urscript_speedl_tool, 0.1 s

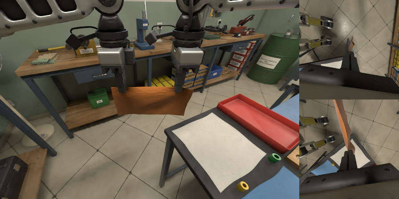R 86 189 291, 0 100 0, 0 0 100, 2. L -83 190 291, 0 100 0, 0 0 100, 2. Base. Head 0 39. Camera 437, 0 63 78, 100 0 0

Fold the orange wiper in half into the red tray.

speedl(in_tool([0.000, 0.000, 0.000, 0.00, 0.00, 0.00]), a=5) # right
rq_move(253) # right
speedl(in_tool([-0.003, 0.000, 0.000, 0.00, 0.00, 0.00]), a=5) # left
rq_move(255) # left
set_base([0.043, 0.001, -0.45])
set_head([0.00, 0.00])
